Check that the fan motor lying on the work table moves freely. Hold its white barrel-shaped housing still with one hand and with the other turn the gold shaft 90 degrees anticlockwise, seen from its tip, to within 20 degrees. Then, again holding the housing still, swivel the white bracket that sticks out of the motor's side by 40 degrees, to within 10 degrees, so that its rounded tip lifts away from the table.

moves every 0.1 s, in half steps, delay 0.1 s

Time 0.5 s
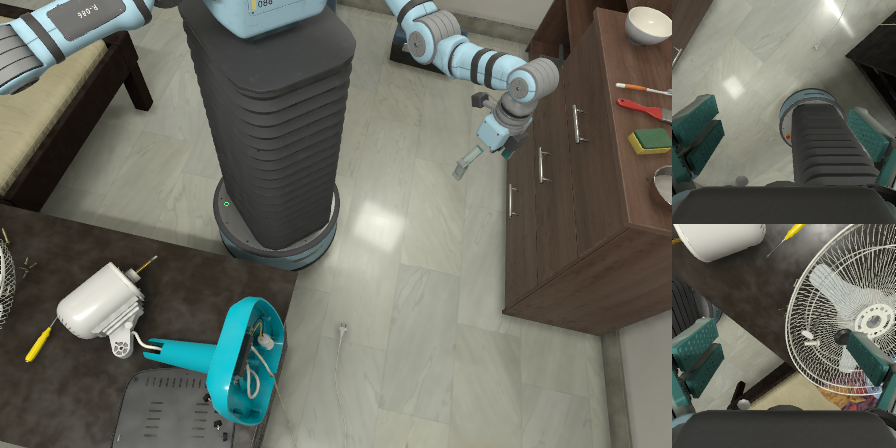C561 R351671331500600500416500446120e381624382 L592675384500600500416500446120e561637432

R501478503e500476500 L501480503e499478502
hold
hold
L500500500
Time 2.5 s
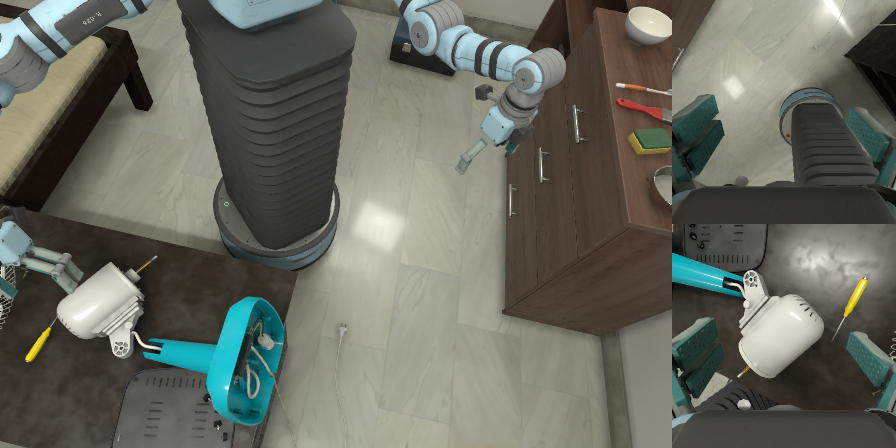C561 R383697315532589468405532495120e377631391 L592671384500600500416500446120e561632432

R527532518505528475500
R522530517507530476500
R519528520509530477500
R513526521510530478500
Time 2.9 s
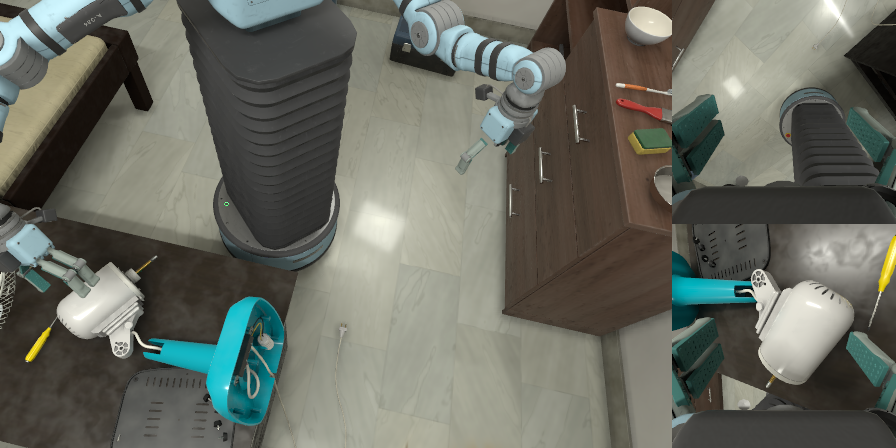C561 R388704319540584464414548517120e375632394 L592671384500600500416500446120e561632432

R510526522512530479500
R509526521511530481500
R506524522510528483500
R501520522511524485500
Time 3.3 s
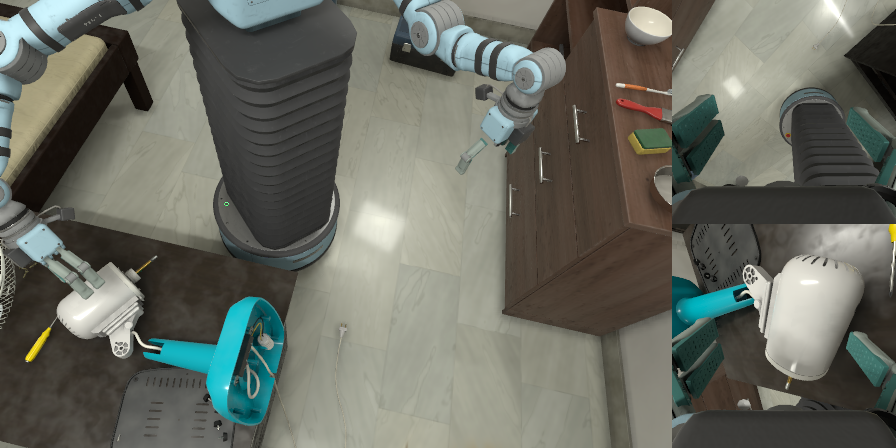C561 R390709323544581461429558540120e373633397 L592671384500600500416500446120e561632432

R499516518509520489500
R499512513507514492500
R500506507505508496500
R501500503501502498500
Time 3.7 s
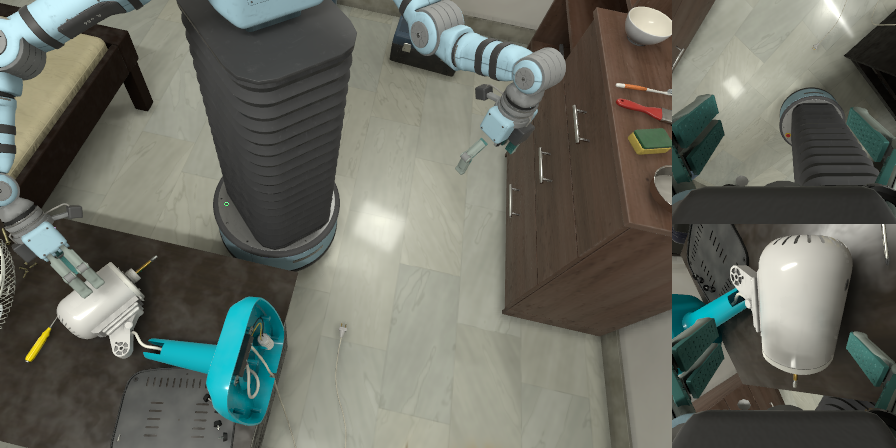C561 R390713326544580459440560552120e372634400 L592671384500600500416500446120e561632432

hold
hold
R497524501499500502496
R498546503498502503500
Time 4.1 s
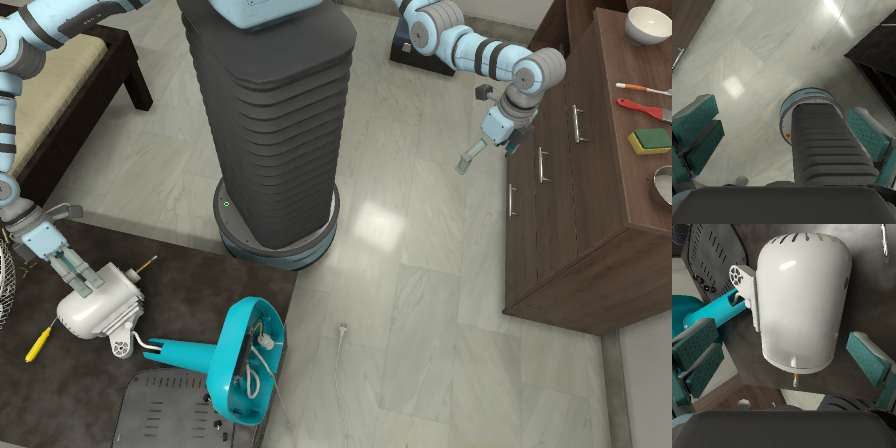C561 R390713326544580459440560552120e372633400 L592671384500600500416500446120e561632432

R507554495
R513552485499502502500
R519546479
R521538480
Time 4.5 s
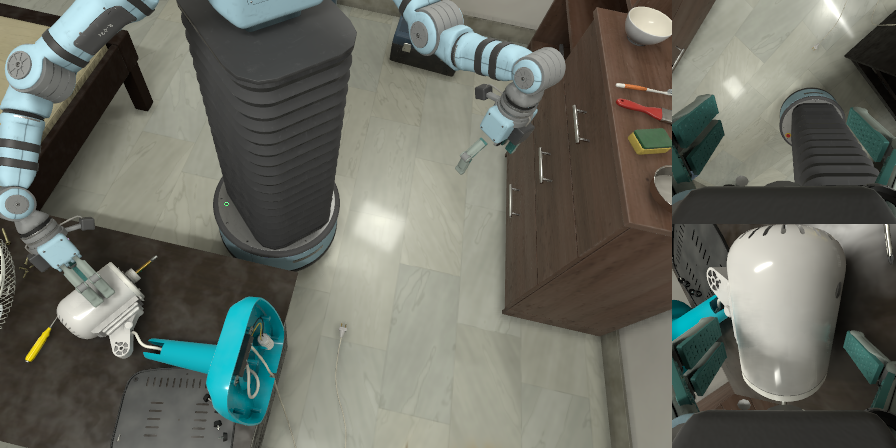C561 R392724325544580458440560552116e378647400 L592671384500600500416500446120e561632432

R516530484
R513524489
R507514495
R502504497
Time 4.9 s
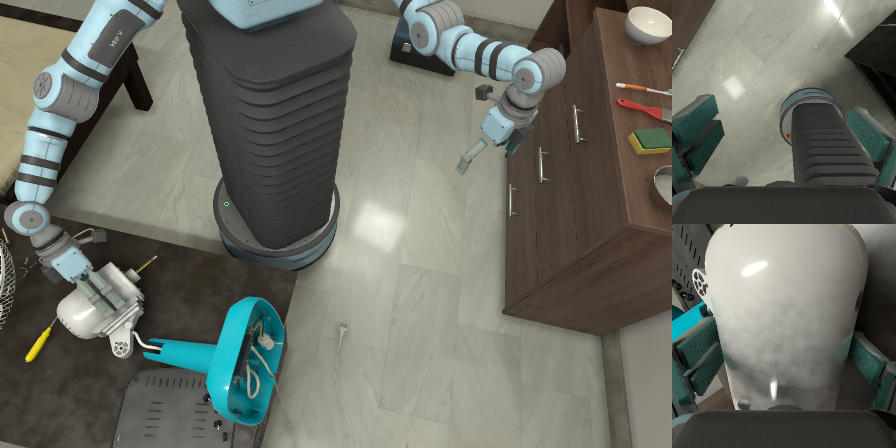C561 R396730322543580458440560552116e387654396 L592671384500600500416500446120e561632432

hold
R500498500500500500460
R500500500500500500460
R500500500500500500460
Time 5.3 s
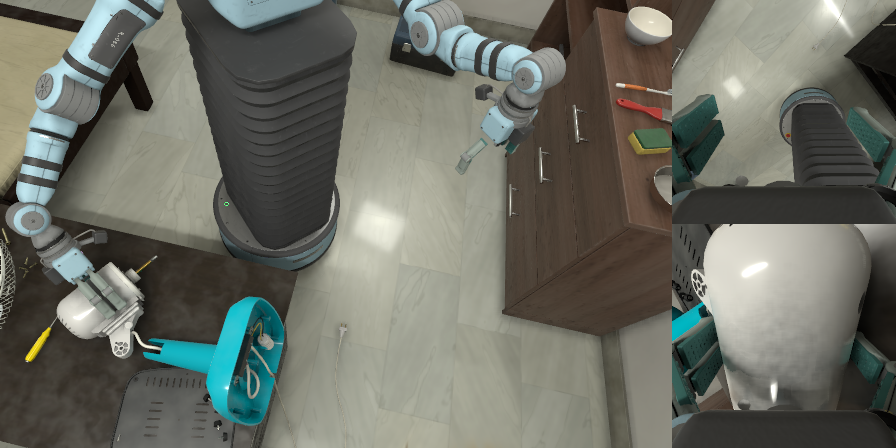C561 R396730321543580458440560552111e388655395 L592671384500600500416500446120e561632432

R503498499500500500460
R502498501500500500490
R502498501500500500490
R502498501500500500490
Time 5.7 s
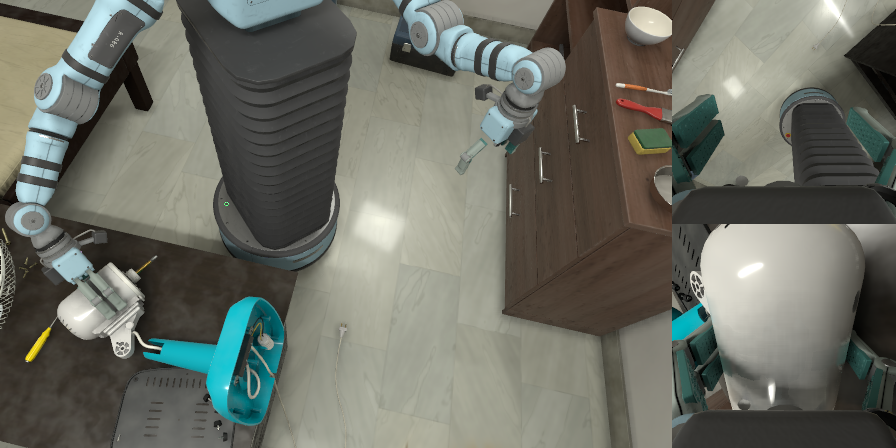C561 R395731322543580458439560553105e387655396 L591671384500600500416500446120e561632432

hold
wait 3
R502490508500508500500
R504482516500516500500
R509468528498520499500
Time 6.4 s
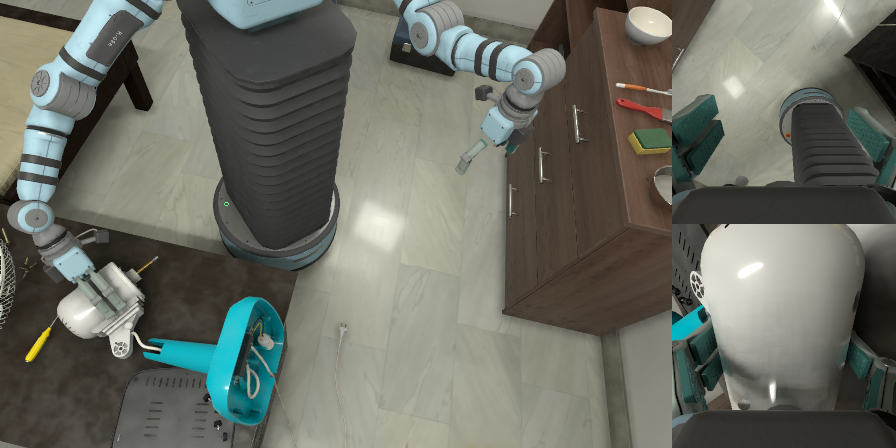C561 R395730322540581456442559556105e385654398 L592671383500600500416500446120e561632432

R514458540499524497500
R517454551504526498500
R518464552504524498500
R521478544504520498500
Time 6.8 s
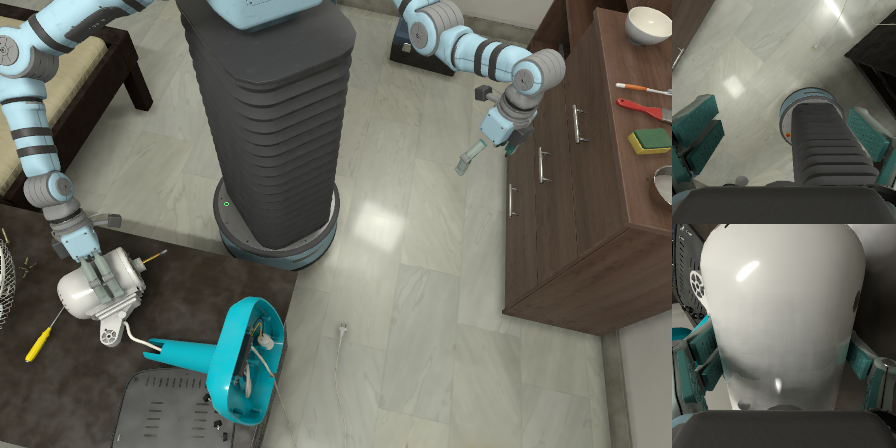C561 R397724330529580448454559566105e372642406 L591671383500600500416500446120e561632432

R523488536504518498500
R526488536503516495500
R525488545503520495500
R526488552502524497500
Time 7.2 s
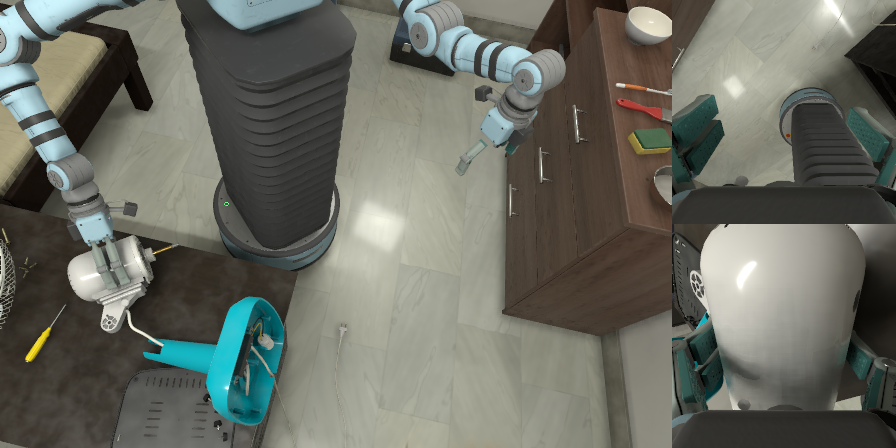C561 R400723338521581446464558573105e369633406 L591671383500600500416500446120e561632432

R531486550499524497500
R536488549499522497500
R538492545502518497500
R538494538502514497500
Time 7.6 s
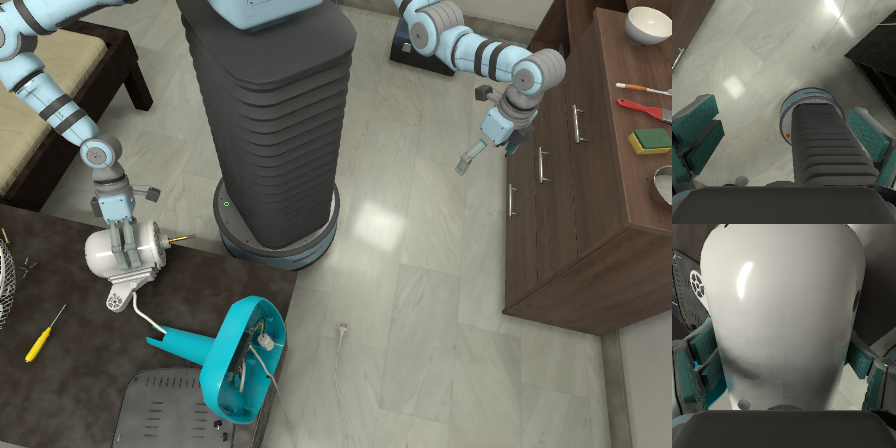C561 R407722348511582443478558579105e367632407 L591671383500600500416500446120e561632432

R531494530499512497500
R527494525499510497500
R516494516
hold
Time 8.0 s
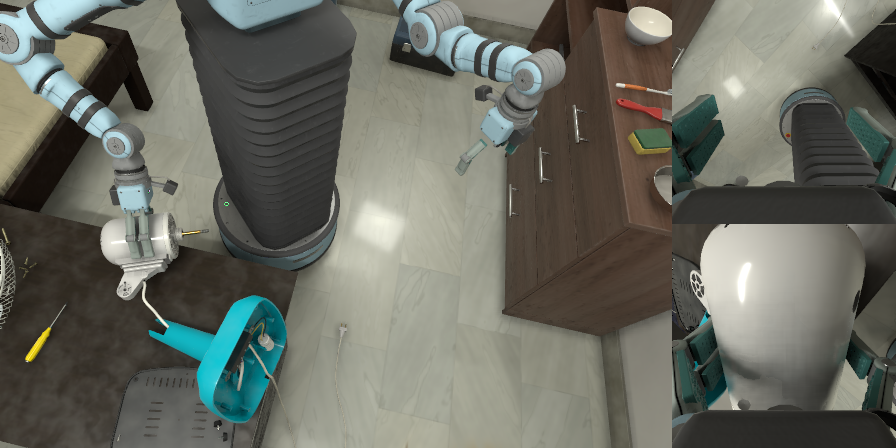C561 R412722354507582443484557581105e368640416 L591671383500600500416500446120e561632432

R502492504499500497500
hold
R505492503
hold
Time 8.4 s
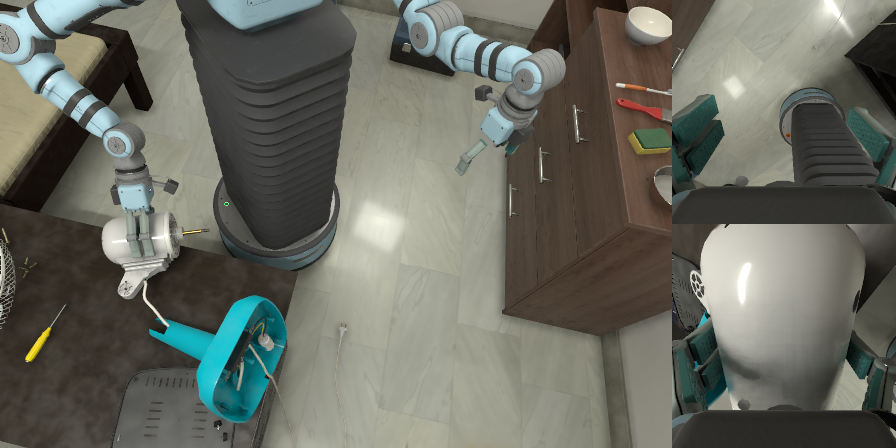C561 R412722354507582443484557581105e368641416 L591671383500600500416500446120e561632432

hold
R514492512501502498500
R526490522501506498500
R538488534501508498500
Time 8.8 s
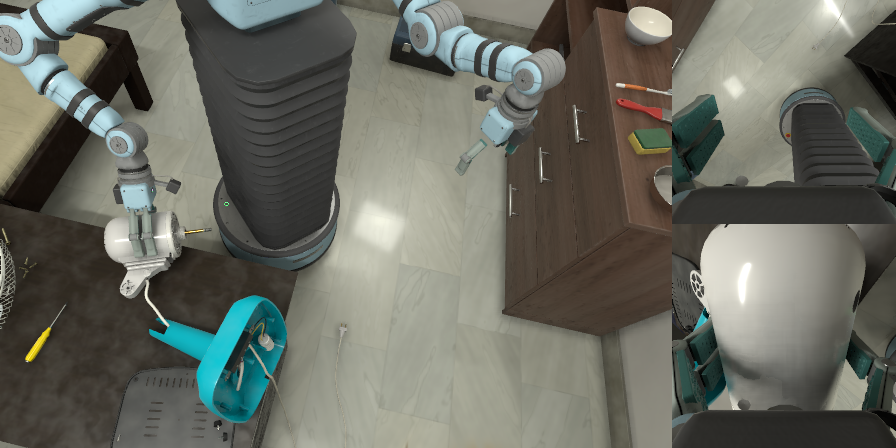C561 R414722355506583444485556581105e368642417 L591671383500600500416500446120e561632432

R548490541502508497500
R553490544502508497500
R557490542502508497500
R557490537502510497500
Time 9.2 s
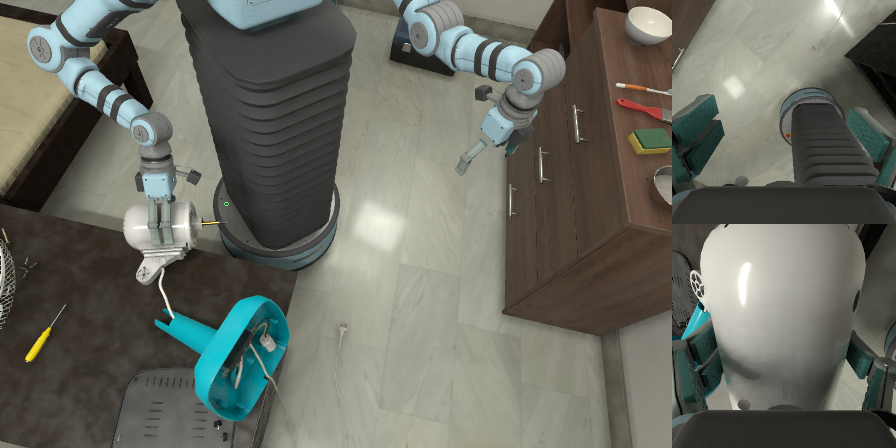C561 R423722363502584445490554583105e374656428 L591671383500600500416500446120e561632432

R557490533500512496500
R561490531500512496500
R561490526500512496500
R559490522500514496500
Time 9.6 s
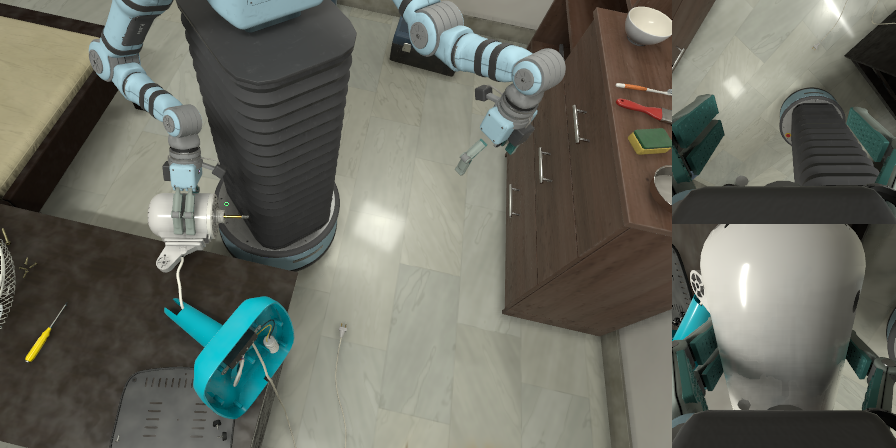C561 R435721369497585447498553585105e392672442 L591671383500600500416500446120e561632432

R552490518500512496500
R543492513500510496500
R532492512499506497500
R518490508498502496500
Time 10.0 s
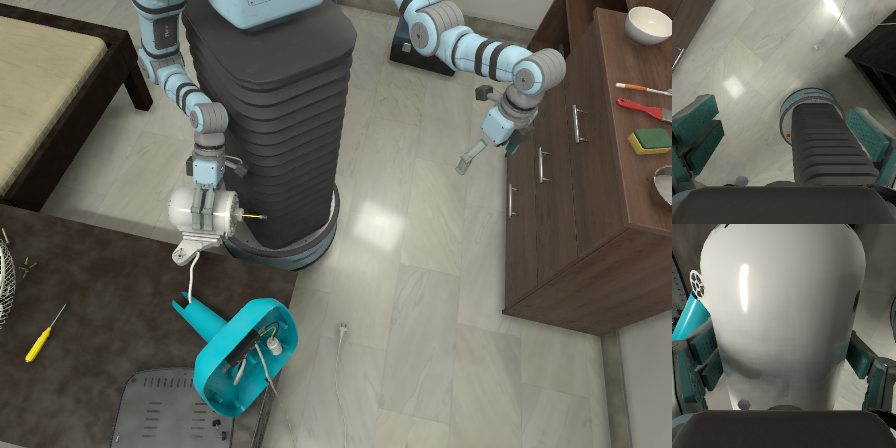C561 R445721372492585448507553585105e413681450 L592671384500600500416500446120e561632432

hold
R502490504
hold
R500492504
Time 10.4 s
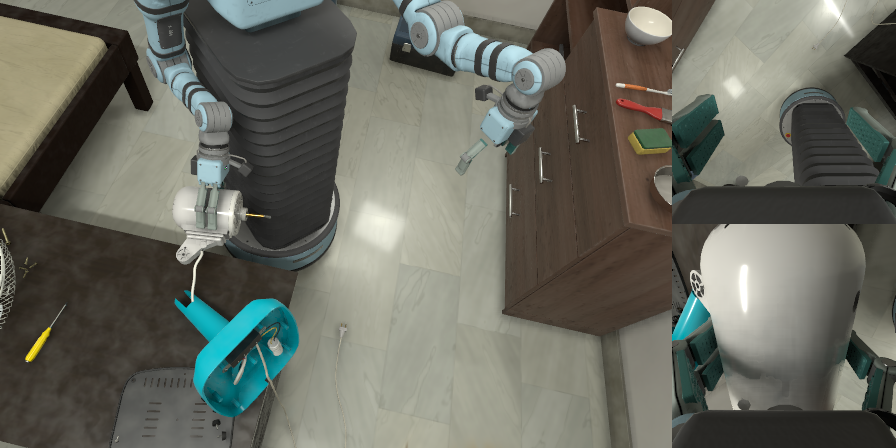C561 R446721373493585447507553584105e417681452 L591671384500600500416500446120e561632432

R493490512499498497500
R485490522
R482492527499496497500
R482492527
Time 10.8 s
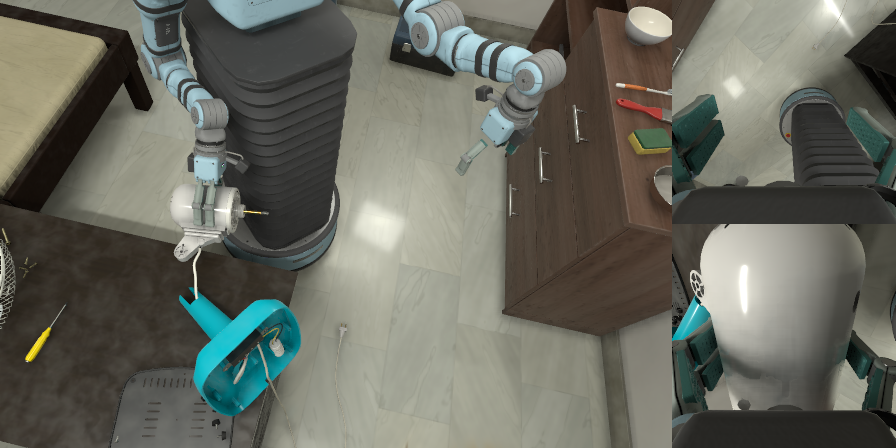C561 R444721375494585447507553585105e414680454 L592671383500600500416500446120e561632432

R482492527500498500500
R483492525
R490492517
hold
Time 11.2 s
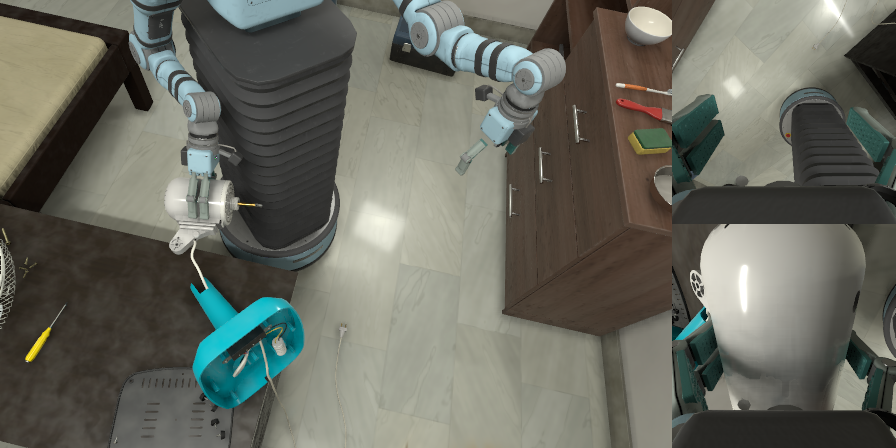C561 R440721380495585448505553585105e408677458 L592671383500600500416500446120e561632432

hold
hold
R500490504
hold
hold
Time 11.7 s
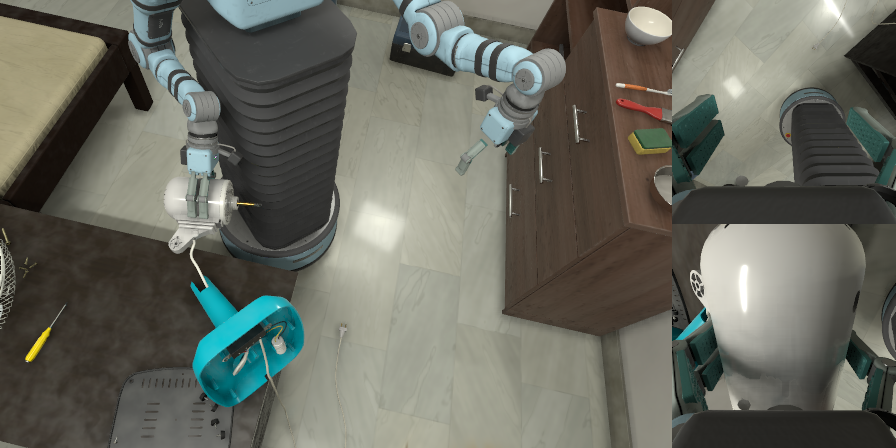C561 R440721380494585448505553585105e407676458 L592671383500600500416500446120e561632432

hold
R516490505499500495500
R530488504499500490500
R545486503499502486500
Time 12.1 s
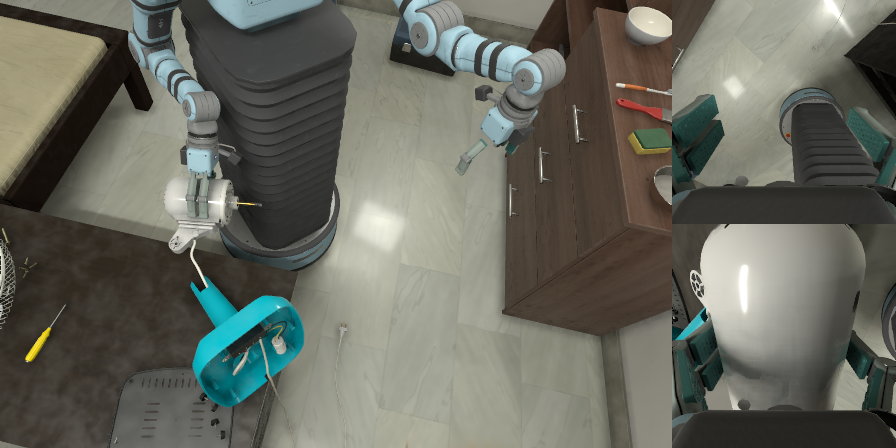C561 R441722380496585448505552585105e408676458 L591671383500600500416500446120e561632432

R554486499499502481500
R559490495500500484500
R559490490501500487500
R557490485503500488500
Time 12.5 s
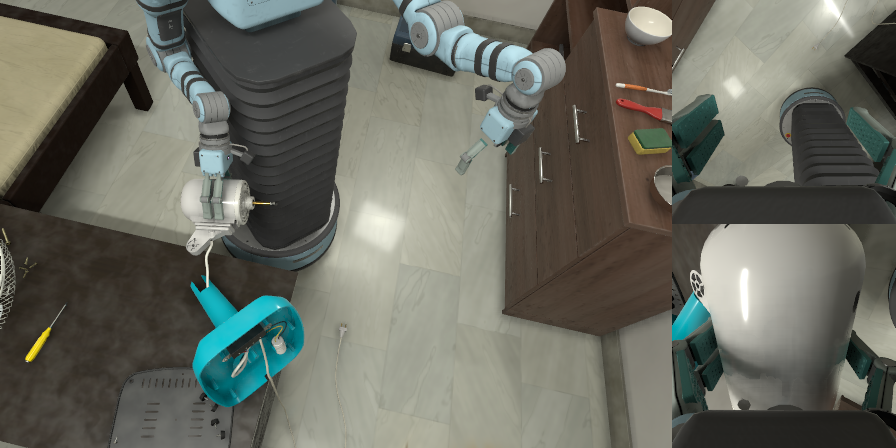C561 R451721379503586448511551585105e418679459 L592671384500600500416500446120e561632432

R551490483503500488500
R532490488
hold
R500490504
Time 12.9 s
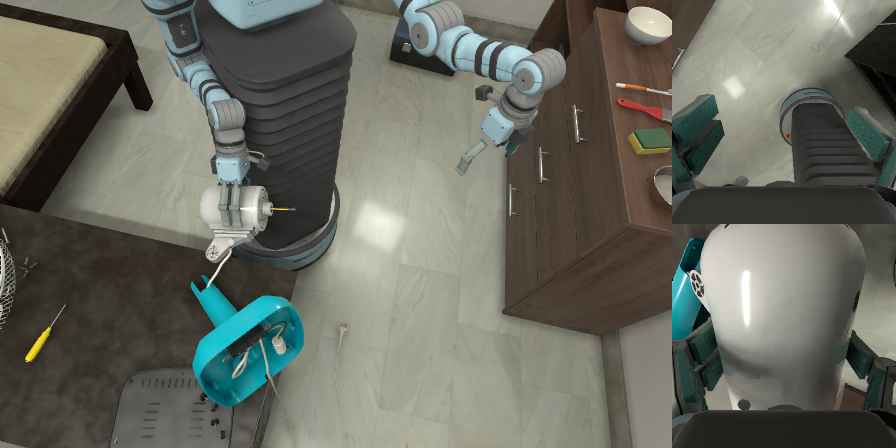C561 R462721375507586450515549586105e428682456 L592671383500600500416500446120e561632432

R500490504
R503490502
R515490490500498493500
R528490479499498490500
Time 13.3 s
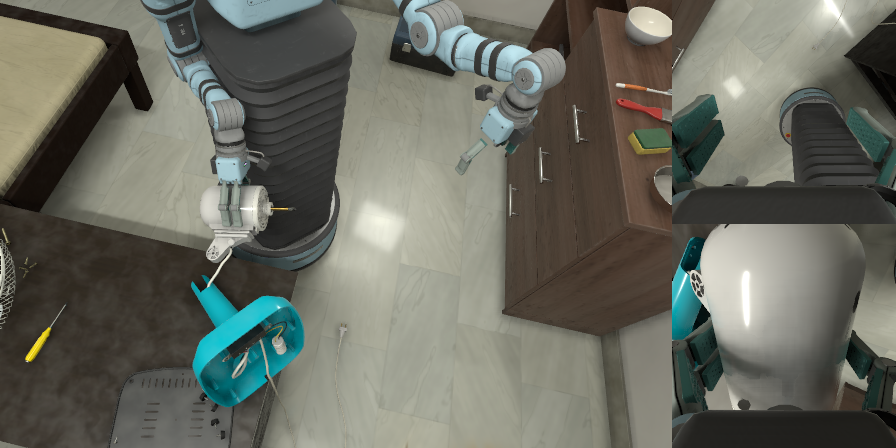C561 R462721375508586450515549586105e428682456 L591671384500600500416500446120e561632432

R532490472499500490500
R530490471499502490500
R518490485498502492500
hold
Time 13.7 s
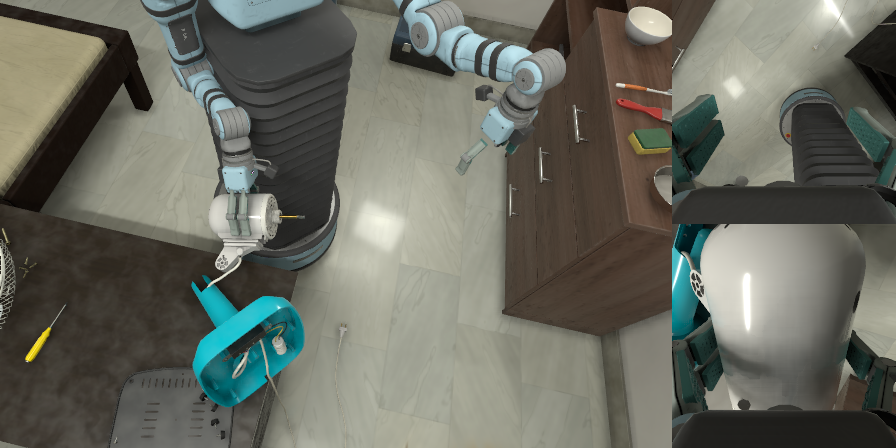C561 R468721369512586450519547586105e431684449 L592671383500600500416500446120e561632432

R500490504498498496500
hold
hold
R514496492500502496500
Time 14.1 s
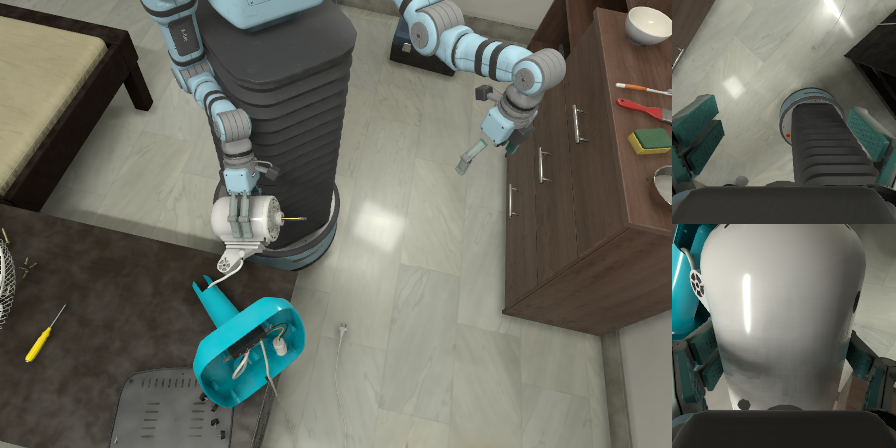C561 R468721368513585450520548586105e431684448 L592671384500600500416500446120e561632432

R525500480500506493500
R529502473499506490500
R526498476497506489500
R515496486
